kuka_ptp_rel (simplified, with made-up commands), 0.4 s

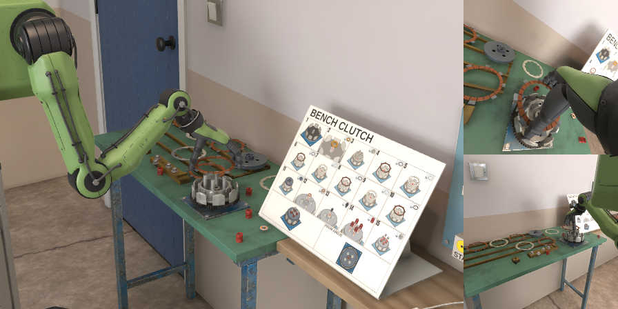R joints 5 10 123 -92 17, 478 -218 101, 1 1 -100, 97 -26 1, 96, tips 16 -16 122, 22 108 122, 4 105 124, -14 111 119. Torso joints 714. Base. Camera -276 -1689 844, 44 81 -40, 88 -48 1

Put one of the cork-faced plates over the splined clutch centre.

PTP_REL {A1 0.07, A2 -0.24, A3 -0.11, A4 0.03, A5 -0.14}
GRIP(93.0)
SET_base({forward 0.0, left 0.0, turn_left -4.50})
